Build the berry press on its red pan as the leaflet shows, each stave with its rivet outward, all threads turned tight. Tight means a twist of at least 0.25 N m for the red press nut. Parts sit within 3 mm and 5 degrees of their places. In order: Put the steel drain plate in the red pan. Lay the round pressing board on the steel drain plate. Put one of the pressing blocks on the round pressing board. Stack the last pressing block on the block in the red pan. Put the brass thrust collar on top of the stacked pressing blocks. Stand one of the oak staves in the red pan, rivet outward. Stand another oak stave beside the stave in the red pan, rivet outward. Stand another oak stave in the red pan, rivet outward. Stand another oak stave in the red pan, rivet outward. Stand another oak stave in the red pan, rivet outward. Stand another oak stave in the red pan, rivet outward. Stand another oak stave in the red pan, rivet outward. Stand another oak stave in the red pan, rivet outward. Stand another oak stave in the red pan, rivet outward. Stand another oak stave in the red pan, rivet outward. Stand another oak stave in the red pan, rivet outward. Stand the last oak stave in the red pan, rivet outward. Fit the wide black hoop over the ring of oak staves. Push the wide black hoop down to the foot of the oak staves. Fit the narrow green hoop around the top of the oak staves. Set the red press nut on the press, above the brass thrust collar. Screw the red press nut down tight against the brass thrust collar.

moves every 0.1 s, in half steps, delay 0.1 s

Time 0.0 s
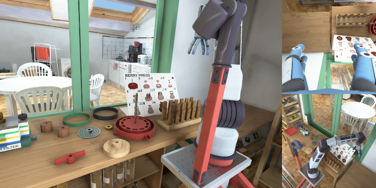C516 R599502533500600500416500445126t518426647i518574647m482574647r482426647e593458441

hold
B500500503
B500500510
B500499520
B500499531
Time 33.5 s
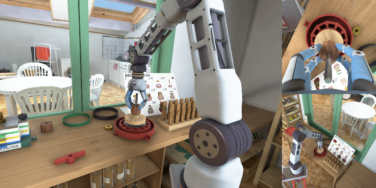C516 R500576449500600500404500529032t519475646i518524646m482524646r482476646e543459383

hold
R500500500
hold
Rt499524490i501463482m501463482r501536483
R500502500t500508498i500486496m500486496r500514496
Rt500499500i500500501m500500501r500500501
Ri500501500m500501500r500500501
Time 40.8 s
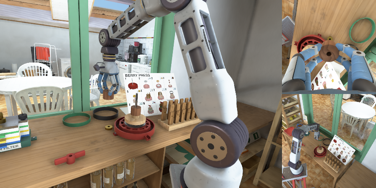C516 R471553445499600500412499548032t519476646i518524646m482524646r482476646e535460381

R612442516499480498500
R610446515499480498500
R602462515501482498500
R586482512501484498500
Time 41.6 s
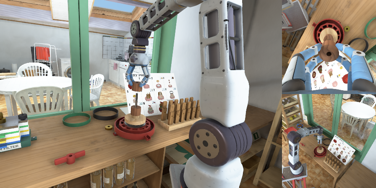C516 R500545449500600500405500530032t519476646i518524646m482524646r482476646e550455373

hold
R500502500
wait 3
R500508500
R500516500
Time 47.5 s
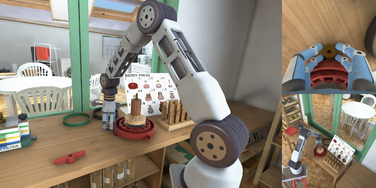C516 R466606448500600500495500600027t519479646i518522647m482522647r482478647e514477401

Rt500510500i500489500m500489500r500511500
Rt500501499i500495498m500496498r500504498
Rt500505497i500489495m500489495r500509495
Rt500508495i500485492m500486492r500513493
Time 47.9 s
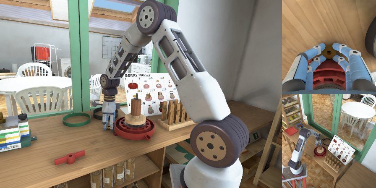C516 R466606448500600500495500600017t519483646i518516646m482516646r482484646e514477401

Rt500507497i500491496m500491496r500510496
R498496499
R494482500500496500500
R489460501500490500500
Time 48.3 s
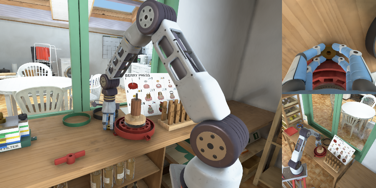C516 R465605448500600500494500600016t519483646i518516645m482515645r482484645e514477400

R487422501500478500500
R487390501500464500500t499507497i500491496m500491497r500510496
R504370501500448500500t499508496i500489495m500489496r500512495
R523366500500438500500t499510496i500487495m500487495r500514494
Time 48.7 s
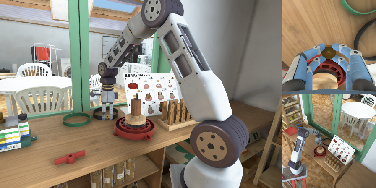C516 R464586448500600500470500596016t519484645i518516645m482515645r482484645e520470393

R546368501500434500500i500486494m500486494r500514494
R562376501501434498500t500510496
R579386502499432498500
R593402502498430499500
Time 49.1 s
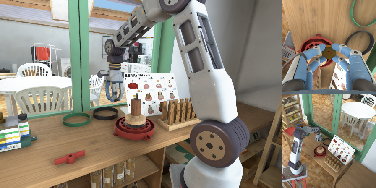C516 R475560448500600500430500572015t519484645i518516645m482515645r482485645e535461383

R609434504498430499500
R613466504501436498500
R589490503501452498500
R556502500501472498500
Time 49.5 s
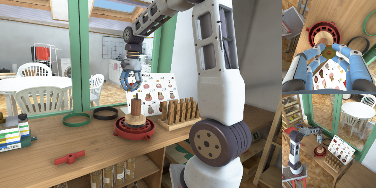C516 R496550449499600500407499536015t519484645i518516645m482515645r482485645e547456375

R527506501499486498500
R514504502
R506500502500498500500
hold
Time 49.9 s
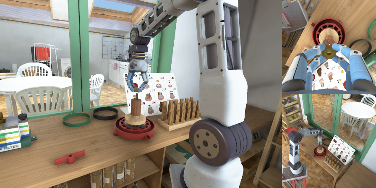C516 R500551449500600500404500529015t519484645i518516645m482515645r482485645e549455375

hold
hold
hold
R498510499498500499500
R498518499
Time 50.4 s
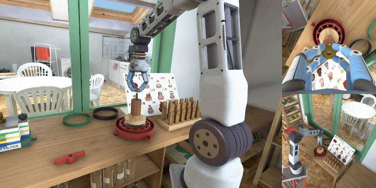C516 R500552449500600500404500529015t519484645i518516645m482515645r482485645e548455375

R498522499498500499500
R500518500
R500512500
hold
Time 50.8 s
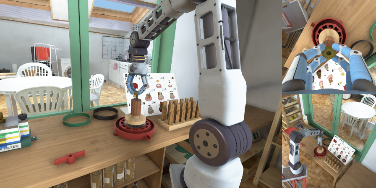C516 R500556449500600499404501529015t519484645i518516645m482515645r482485645e547456376

hold
hold
R500514500
R500530500
R500536500
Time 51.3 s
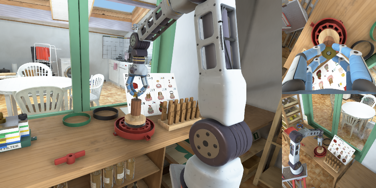C516 R500559449500600499404501529015t519484645i518516645m482515645r482485645e547456377

R500530500
R500518500
hold
hold
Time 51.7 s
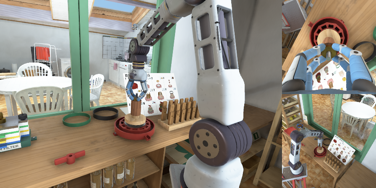C516 R500563449500600499404501529015t519484645i518516645m482515645r482485645e546457379

R500502500t499508497i501490496m501490496r501511496
Rt500503499i500496499m500497499r500504499
Rt500499500i500501500m500501500r500499500
R500504500
Rt500499500m500501500r500499500
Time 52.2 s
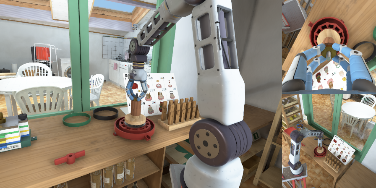C516 R500563449500600499404500529018t519483645i518517645m482516645r482483645e546457379

Rt500499500i500501500r500499500
Rt500497500i500503500m500503500r500497500
R500500500t500495500i500505500m500505500r500495500
R501486498500502500500t500495500i500505500m500506500
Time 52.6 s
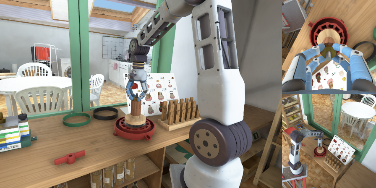C516 R500563449500600499404500529021t519481645i518518645m482517645r482482645e546457379

R502466499502504499500t500497500
R513432504507510498500t500499501i500502501m500503501r500498501
R528408512509516496500t499499501i500502501m500502501r500498501
R560412524512522495500i500502501m500502501r500497501
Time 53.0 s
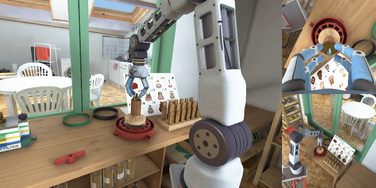C516 R501556449501600501405501533029t519477645i518522645m482522645r482478645e548456376

R588442536514524494500t500499501m500502501
R609480546514524494500i500501501
R617512550512522493500
R619530551513522491500t500499500
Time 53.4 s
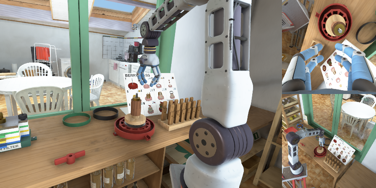C516 R517543456505599510412500547032t519476647i518524646m482524646r482476646e555454369

R619534551513520491500
R617536550511520491500
R618536553511520491500
R617536550511520491500
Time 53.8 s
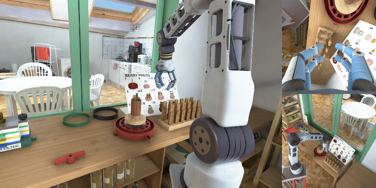C516 R544550468513598517421500561033t519475647i518525647m482525646r482475646e558454373

R617534550511520491500
R616536552509520490500
R618536553510520488500
R616536552510520488500
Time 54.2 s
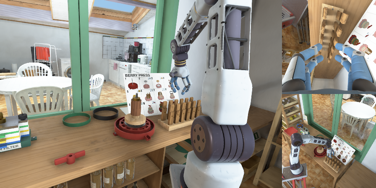C516 R569557478521596521431500572034t519475647i518525647m482525646r482475646e562456382

R614536552510520488500
R612534551510518488500
R603532547507516490500
R575524534507512492500
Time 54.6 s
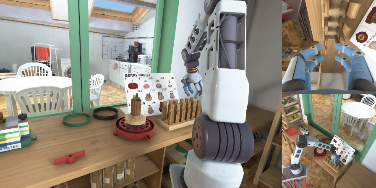C516 R589563488530593522440500580034t519475647i518525647m482525646r482475646e565459391

R545516524504508495500
R521506512503504497500
R510504507
hold
